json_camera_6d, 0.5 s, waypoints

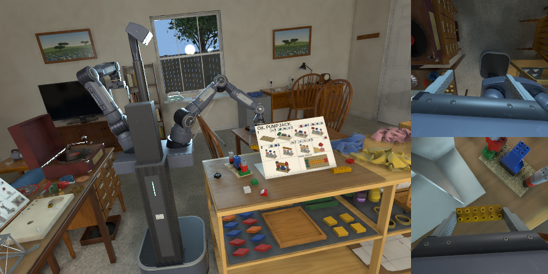R 339 50 1403, -4 100 -3, -92 -2 38, 94. L -629 -284 1624, 11 94 33, 99 -11 0, 110. Base. Camera 661, -11 -94 -33
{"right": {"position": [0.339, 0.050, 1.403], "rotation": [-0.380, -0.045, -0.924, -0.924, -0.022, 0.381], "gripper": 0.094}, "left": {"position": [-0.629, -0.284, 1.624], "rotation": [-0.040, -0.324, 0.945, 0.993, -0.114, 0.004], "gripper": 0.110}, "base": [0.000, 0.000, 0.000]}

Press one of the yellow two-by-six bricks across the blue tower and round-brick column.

{"right": {"position": [0.243, 0.049, 1.381], "rotation": [-0.781, -0.113, -0.614, -0.587, -0.205, 0.784], "gripper": 0.085}, "left": {"position": [-0.629, -0.284, 1.624], "rotation": [-0.040, -0.323, 0.945, 0.993, -0.116, 0.003], "gripper": 0.110}, "base": [0.000, 0.000, 0.000]}
